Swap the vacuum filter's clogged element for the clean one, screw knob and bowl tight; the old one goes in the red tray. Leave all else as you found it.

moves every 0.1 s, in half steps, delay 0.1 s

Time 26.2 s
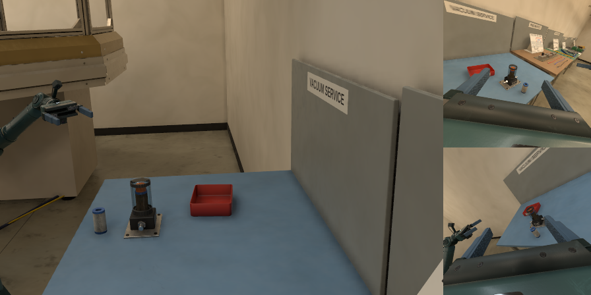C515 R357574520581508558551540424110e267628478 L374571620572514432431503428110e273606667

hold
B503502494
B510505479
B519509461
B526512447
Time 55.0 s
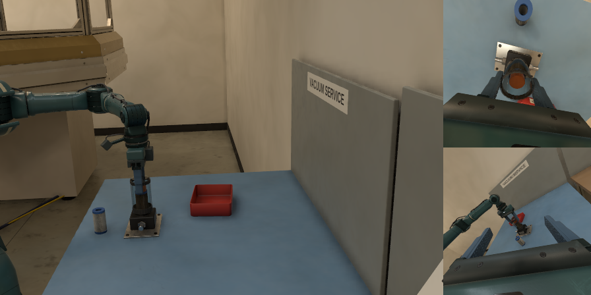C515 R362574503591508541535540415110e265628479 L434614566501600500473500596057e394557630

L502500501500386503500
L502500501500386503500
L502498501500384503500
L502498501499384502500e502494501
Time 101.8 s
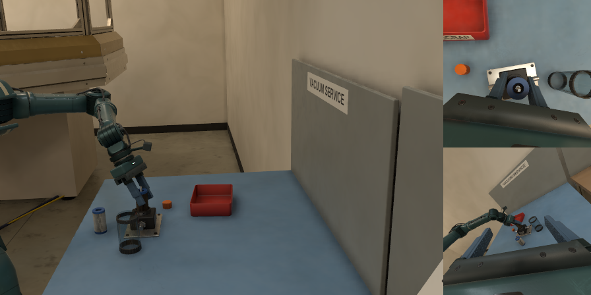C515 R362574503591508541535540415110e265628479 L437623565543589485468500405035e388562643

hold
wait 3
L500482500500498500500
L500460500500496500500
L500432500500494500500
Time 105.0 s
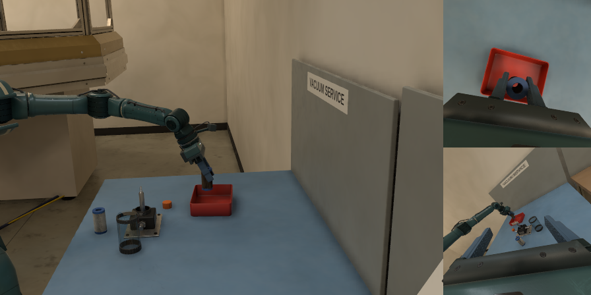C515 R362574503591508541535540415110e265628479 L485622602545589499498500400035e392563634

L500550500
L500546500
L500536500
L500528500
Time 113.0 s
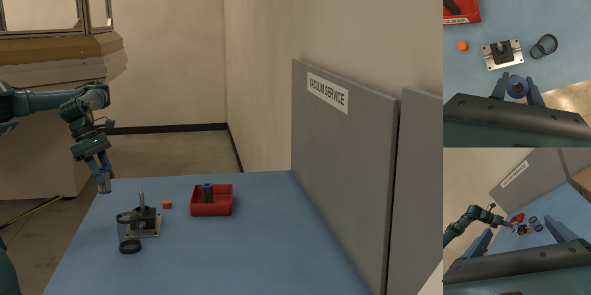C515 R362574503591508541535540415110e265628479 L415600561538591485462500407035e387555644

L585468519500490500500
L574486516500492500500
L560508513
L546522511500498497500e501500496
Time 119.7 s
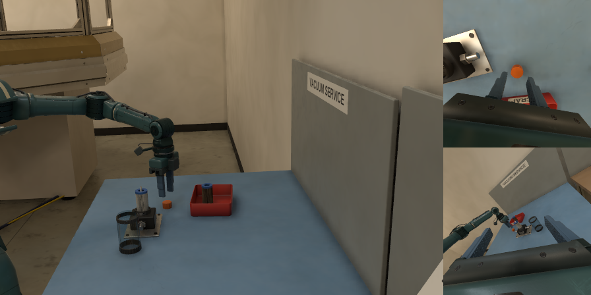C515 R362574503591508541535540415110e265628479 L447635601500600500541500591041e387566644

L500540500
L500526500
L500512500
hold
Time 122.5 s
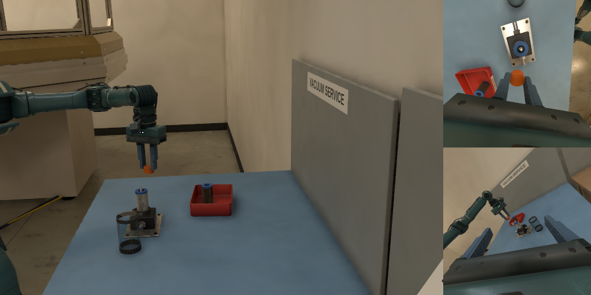C515 R362574503591508541535540415110e265628479 L438602576500600500404500527028e392556634

L486504461499452502500
L487516466500460500500
L490526473500462500500
L493530483500468500500
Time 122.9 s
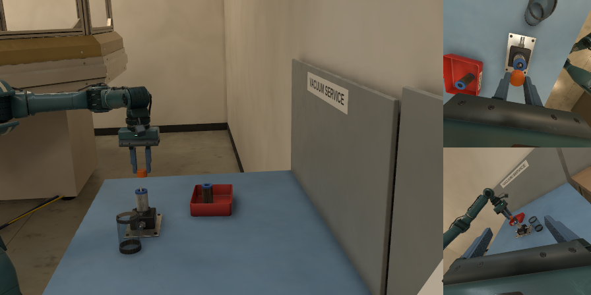C515 R362574503591508541535540415110e265628479 L435603568500600500400500491028e394558630

L497526493500476500500
L498516499500486500500
L500506500
hold
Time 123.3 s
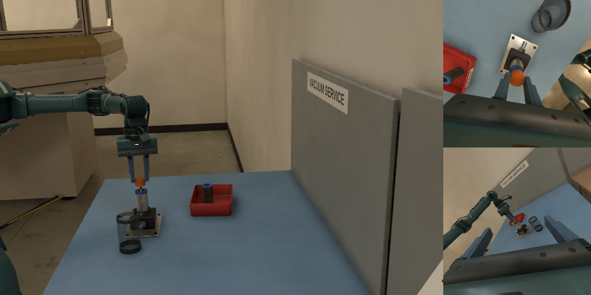C515 R362574503591508541535540415110e265628479 L434608567500600500403500476028e394559630

hold
L500502500500514500500
L500504500500532500500
L500506500500564500500e501498498
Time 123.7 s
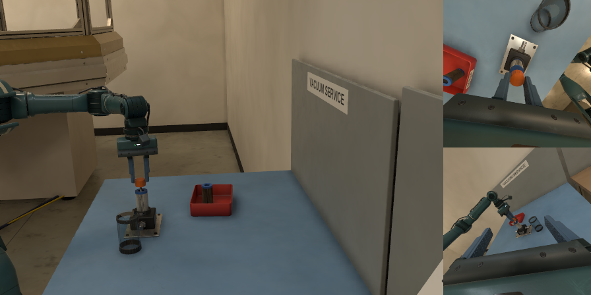C515 R362574503591508541535540415110e265628479 L434608567500600500401500487028e394560630

L500506500500592500500
L500508500498608499500
L500510500500612500500e500500500
L500508500500612500500e501496498
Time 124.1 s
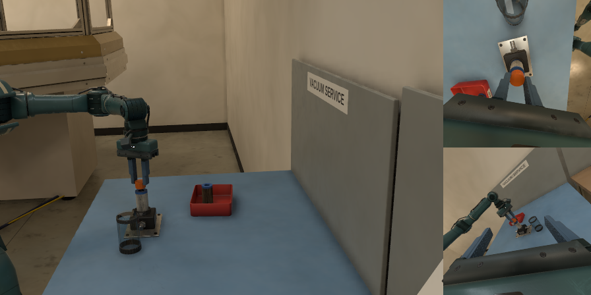C515 R362574503591508541535540415110e265628479 L434610567500600500417500556028e394560630

L500506500500610500500e500498500
L500508500499610502500
L500508500499612502500
L500506500500612500500
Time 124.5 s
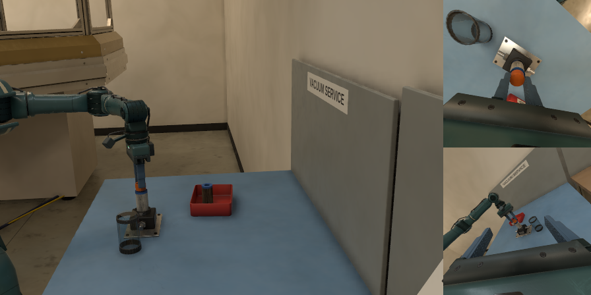C515 R362574503591508541535540415110e265628479 L434611567500600500482500598028e394560630

L500506500500612500500e500498500
L500506500500612500500
L500506500500612500500
L500506500500612500500
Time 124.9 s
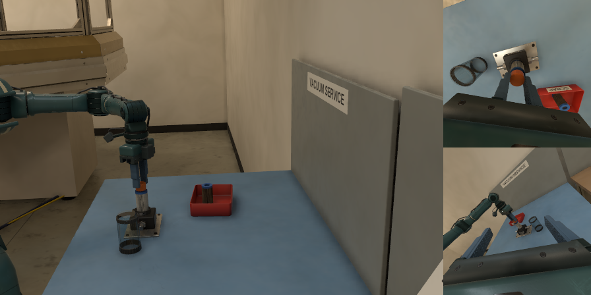C515 R362574503591508541535540415110e264627480 L434611567500600500558500581028e394560630

L500508500500612500500e499494504
Re507504497 L500508500499612502500
L500508500499612502500
L500508500500612500500
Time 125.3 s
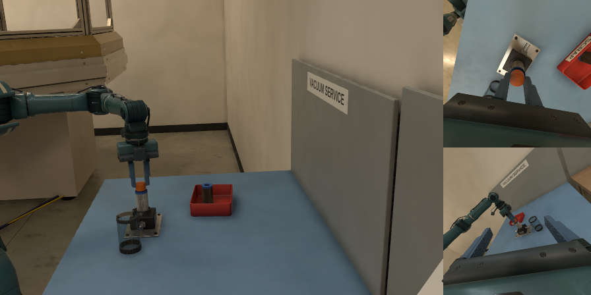C515 R362574503591508541535540415110e265628479 L434611567500600500600500504028e394558630

L500508500500614500500
L500508500499612502500
L500508500499612502500
L500508500500612500500
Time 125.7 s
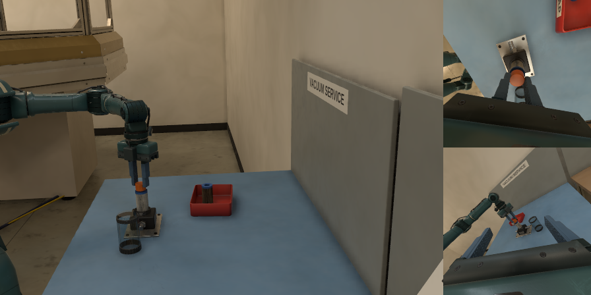C515 R362574503591508541535540415110e265628479 L434611567500600500572500430028e394559630

L500508500500612500500
L500508500500612500500e501498498
L500508500500612500500e500498500
L500508500500612500500e500500500
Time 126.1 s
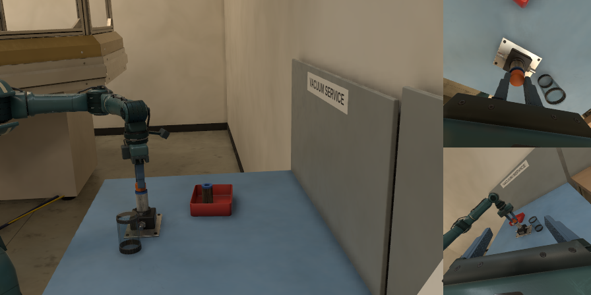C515 R362574503591508541535540415110e265628479 L434611567500600500500500400028e394559630

L500508500500612500500e500502500
L500508500500612500500e500502500
L500508500499604502500e500502500
L500508500499568502500e500502500
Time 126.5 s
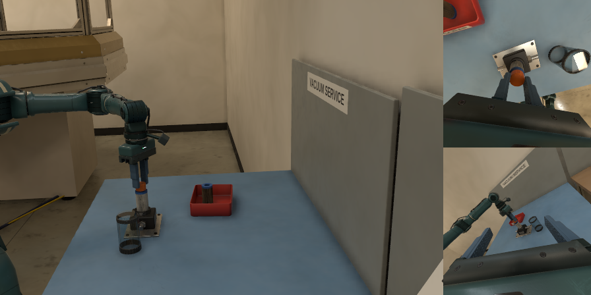C515 R362574503591508541535540415110e265628479 L434611567500600500437500423028e394559630

L500508500500528500500e500502500
Le500502500
hold
L500506500499500502511
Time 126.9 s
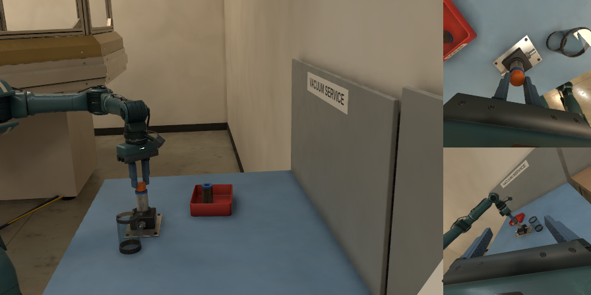C515 R362574503591508541535540415110e264628480 L434611566500600500427500431028e394558630

L500504500
L500500500500492500500
L500496500500452500500
L500496500500412500500
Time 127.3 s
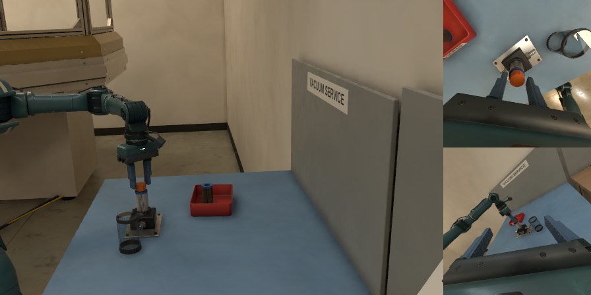C515 R362574503591508541535540415110e265628480 L434611566500600500444500417039e394559630

L499500502500390500500e499498504
Re504502498 L499500502500386500500
L500498500500386500500
L501498498502386501500
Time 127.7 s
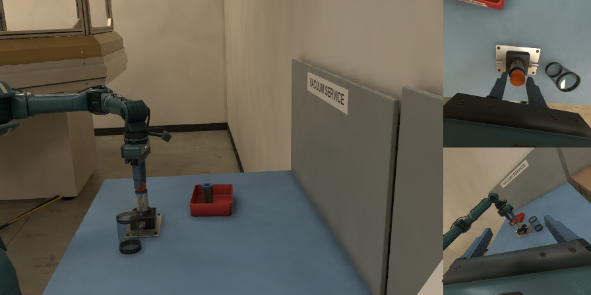C515 R362574503591508541535540415110e265628479 L434611567500600499512499401039e394558630

L500502500502386501500
L500502500500386500500
L500500500500386500500
L500500500502386501500e500496500
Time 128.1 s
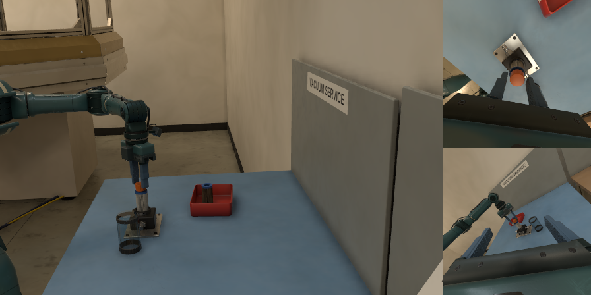C515 R362574503591508541535540415110e265628479 L434611567500600499581500441039e394559630

L500500500502386501500
L500500500500386500500
L500500500500386500500
L502500501502386501500
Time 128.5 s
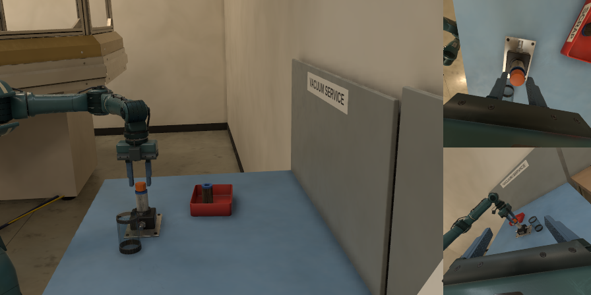C515 R362574503591508541535540415110e265628479 L434611567500600500598500519039e394559630

L500500500502386501500e500496500
L500502500500386500500
L500500500500386500500
L500500500500386500500
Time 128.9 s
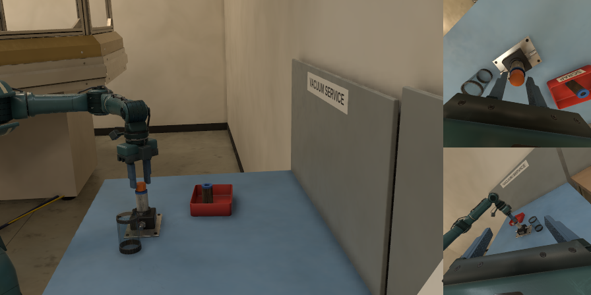C515 R362574503591508541535540415110e265628479 L434611567500600500553500585039e394559630

L500500500502386501500
L499500502502386501500e500498500
L500500500500386500500
L500500500500386500500
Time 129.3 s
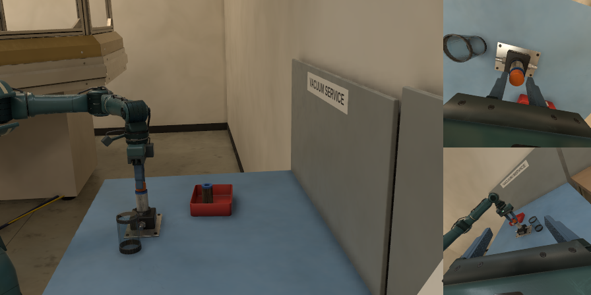C515 R362574503591508541535540415110e265628479 L434611567500600500464500593039e394559630

L500502500500386500500
L500500500500386500500e501500498
L498500499500386500500
L500500500500386500500
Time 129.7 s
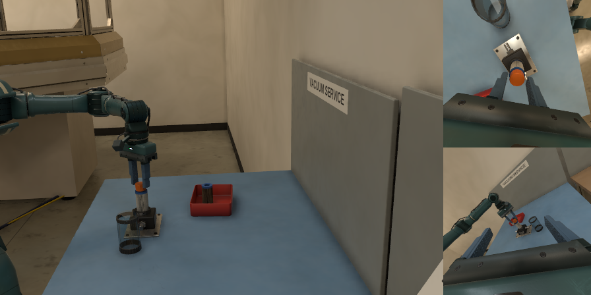C515 R362574503591508541535540415110e265628479 L434611567500600500411500546039e394560630

L500500500502386501500e500496500
L500500500502394501480
L500500500500432500500
L500500500500480500500
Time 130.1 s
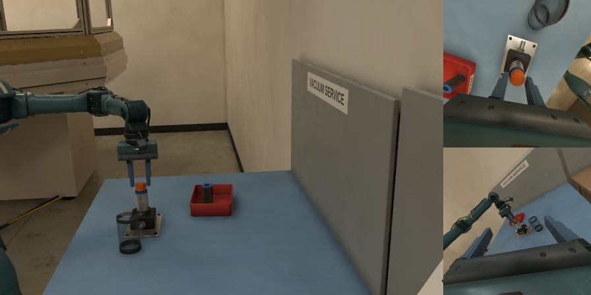C515 R362574503591508541535540415110e265628479 L434611567500600500402500478029e394560630

L500500500500540500500
L500500500500588500500
L500500500498612499500
L500500500498614499500
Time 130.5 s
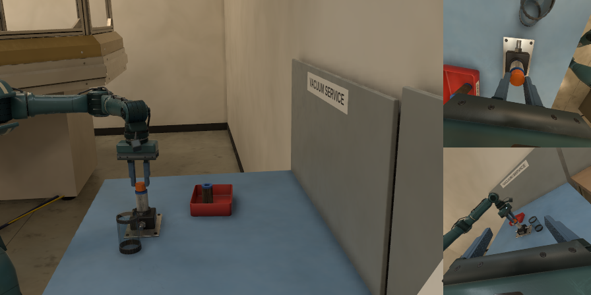C515 R362574503591508541535540415110e265628479 L434611567500600500404500528029e394560630

L500500500500614500500e501494498
L500500500500614500500
L500500500498614499500
L500500500498614499500
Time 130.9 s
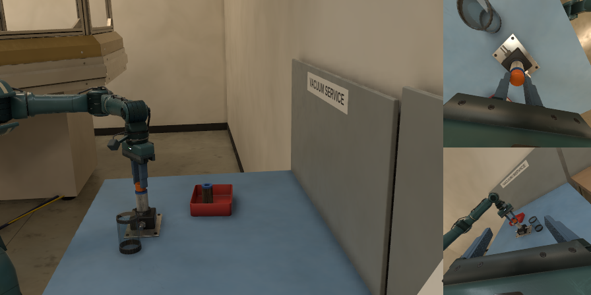C515 R362574503591508541535540415110e265628479 L434611567500600500455500589029e394560630

L500500500498614499500e499496504
Re500500500 L500500500498616499500
L500500500497614500500
L499500502499614502500
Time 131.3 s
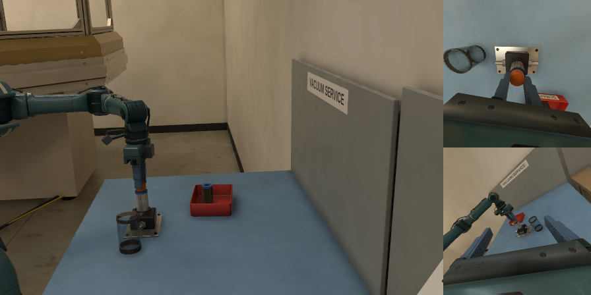C515 R362574503591508541535540415110e265628479 L434611567500600500535500594029e394558630

L499500502499614502500
L499500502499614502500
L499500502499614502500
L499500502499614502500
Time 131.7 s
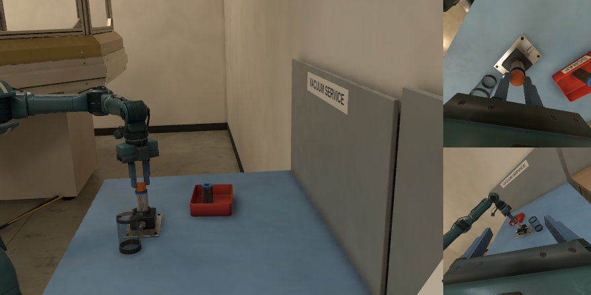C515 R362574503591508541535540415110e265628479 L434611566500600500592499539029e394559630

L499500502499614502500e500498500
Re500500500 L499500502499614502500
L499500502499614502500e501496498
Re504504498 L499500502499614502500
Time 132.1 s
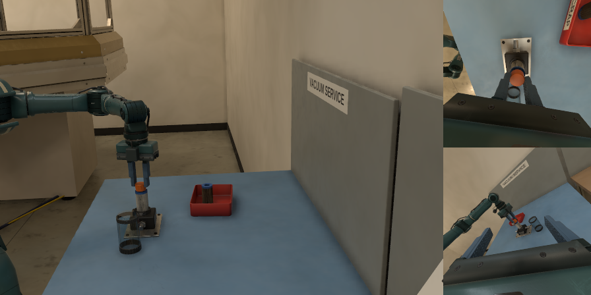C515 R362574503591508541535540415110e264628480 L434611566500600500586500449029e394559630

L499500502500614500500e501496498
L502500501500614500500
L502500501500614500500
L502500501500614500500
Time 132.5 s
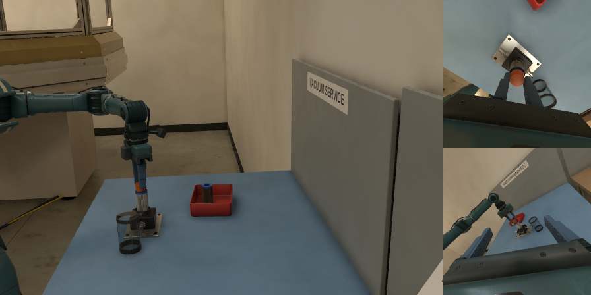C515 R362574503591508541535540415110e264627480 L434611566500600500532500405029e394559630

L502500501500614500500e501496498
L500500500500614500500
L500500500500614500500
L500500500498606499500
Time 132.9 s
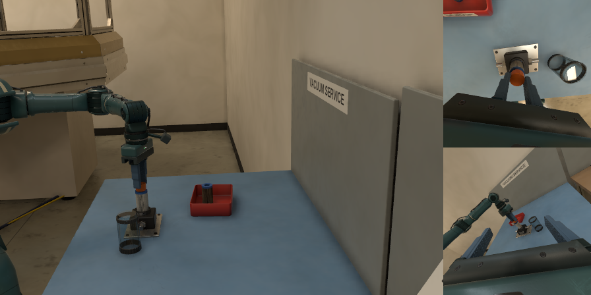C515 R362574503591508541535540415110e264627480 L434611567500600500452500412029e394559630

L500500500498570499500
hold
hold
L500500500500500500500
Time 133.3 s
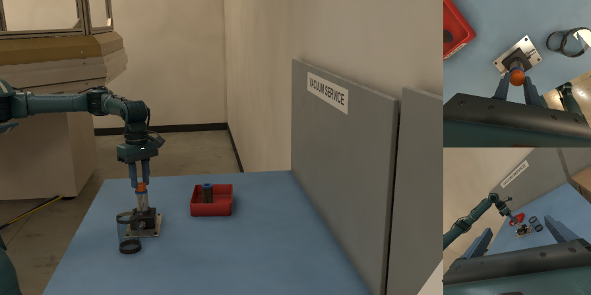C515 R362574503591508541535540415110e264627480 L434611567500600500428500431029e394559630

L500500500500500500510
hold
L500500500500492500500
L500500500500454500500e501496498
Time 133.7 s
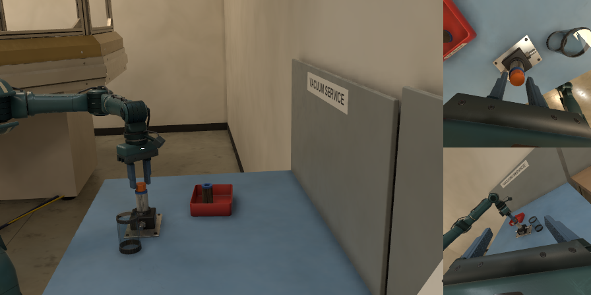C515 R362574503591508541535540415110e264627480 L434611567500600500429500429039e394559630

Re504504498 L500500500500412500500
L500500500500388500500e501498498
L500500500500384500500
L500500500500384500500
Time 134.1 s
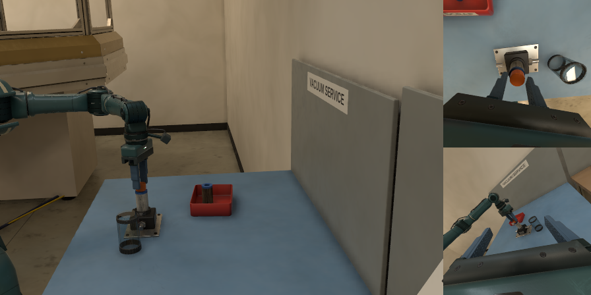C515 R362574503591508541535540415110e264627480 L434611567500600500503500400039e394559630

L500502500500384500500e501500498
L500500500500384500500
L500498500500384500500
L500500500502384501500e500498500
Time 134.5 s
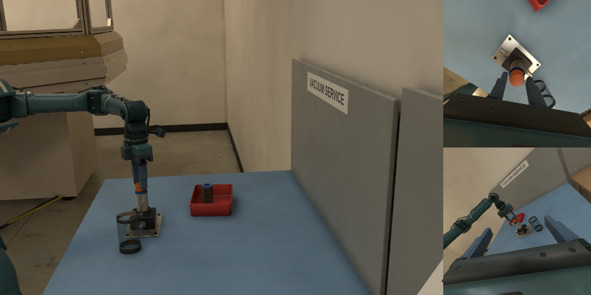C515 R362574503591508541535540415110e264627480 L434611567500600500569500428039e394559630

L500500500502382501500
L500500500500384500500
L500500500500384500500
L502500501500384500500e501498498
